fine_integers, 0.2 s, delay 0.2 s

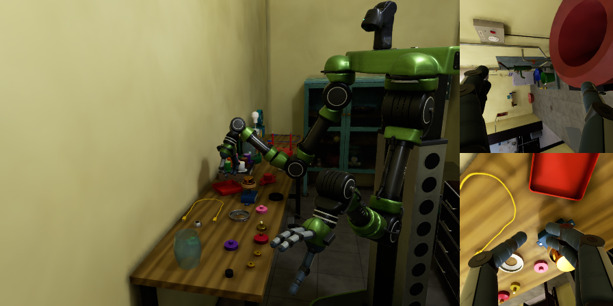R 542 -398 140, -2 -2 -100, -86 -52 3, 26, tips 0 -22 146, 12 21 146, -12 21 147. L 586 511 231, 81 47 -33, -29 -17 -94, 126, tips 0 75 145, 12 -74 147, -12 -74 147. Base. Camera 815 1122 690, -17 -94 -28, -98 19 -5
54246,-39808,14013,27156,-15313,-161,2620,0,-2226,14559,1151,2116,14644,-1151,2092,14689,58576,51118,23084,-17107,9863,-6944,12610,0,7519,14543,1151,-7408,14653,-1152,-7408,14653,0,0,0

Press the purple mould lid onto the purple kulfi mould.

56540,-28131,11833,28455,-12953,-61,2590,0,-2147,14495,1151,2105,14650,-1152,2081,14695,58581,51145,23065,-17115,9863,-6959,12610,0,7519,14543,1151,-7410,14652,-1152,-7410,14652,-10,-7,0
